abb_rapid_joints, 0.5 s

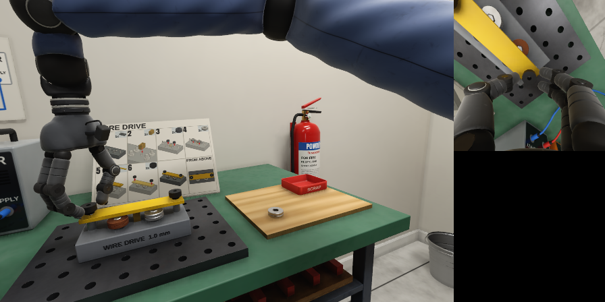R joints -38 133 41 94 -82 31 53, 756 -491 101, 1 0 -100, 31 95 0, 37, tips 0 -30 176, 15 28 178, -15 29 178. Torso joints 479. Base. Camera 408 -115 266, 14 -97 -18, -99 -13 -6
MoveAbsJ [-38.0,132.7,41.3,94.1,-81.5,31.3,52.6], vmax, fine, tool0;
g_MoveTo 36.7;
Set_thumb [0.0,-30.5,176.3];
Set_index [15.2,28.3,177.5];
Set_middle [-15.2,29.1,177.7];
Set_torso [478.7];
Set_base [0.0,0.0,0.0];

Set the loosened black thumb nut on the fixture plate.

MoveAbsJ [-38.3,132.5,41.4,94.2,-81.7,31.3,104.0], vmax, fine, tool0;
g_MoveTo 27.6;
Set_thumb [0.0,-23.0,176.3];
Set_index [15.2,20.8,177.5];
Set_middle [-15.2,21.6,177.7];
Set_torso [479.8];
